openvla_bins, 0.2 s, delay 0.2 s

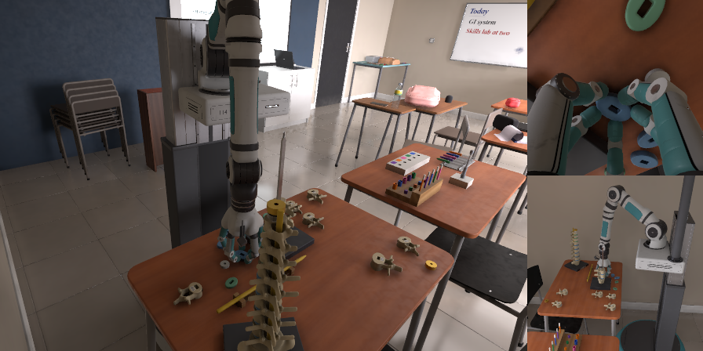R -59 210 832, -5 89 44, -62 -38 69, 35, tips 0 -26 146, 18 -6 143, 16 20 146, -15 20 145, -23 -7 145. Base. Camera 574, 5 -90 -44

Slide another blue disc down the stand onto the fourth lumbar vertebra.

129 114 122 128 128 128 33 128 128 128 128 128 128 128 128 128 128 128 128 128 128 128 128 128 128
